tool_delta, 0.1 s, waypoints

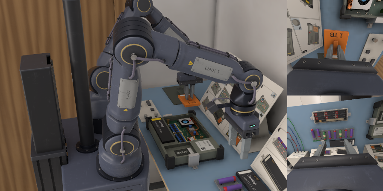R 254 602 849, 0 100 0, -25 0 97, 60. L 192 766 1503, 0 100 0, -97 0 -22, 13. Base. Camera 845, -1 45 89, 100 3 0

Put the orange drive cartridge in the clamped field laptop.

R500500499500500500500 L533514469500500515487 B500500500
